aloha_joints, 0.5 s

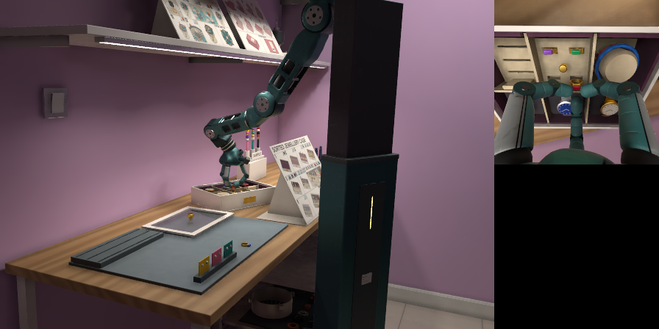R joints -21 27 47 -27 -104 -43, 449 89 70, 0 0 -100, 42 91 0, 11, tips 0 -16 137, 14 8 136, -9 5 134. Torso joints 840. Base. Camera -1090 1134 489, 80 -58 -17, -58 -81 2
[-0.367, 0.472, 0.819, -0.480, -1.808, -0.756, 0.08, 0.000, -0.016, 0.137, 0.014, 0.008, 0.136, -0.009, 0.005, 0.134, 0.840, 0.000, 0.000, 0.000]

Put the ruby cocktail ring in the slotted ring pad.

[-0.367, 0.469, 0.816, -0.479, -1.805, -0.753, 0.05, 0.000, -0.014, 0.135, 0.011, 0.005, 0.134, -0.010, 0.005, 0.135, 0.840, 0.000, 0.000, 0.000]
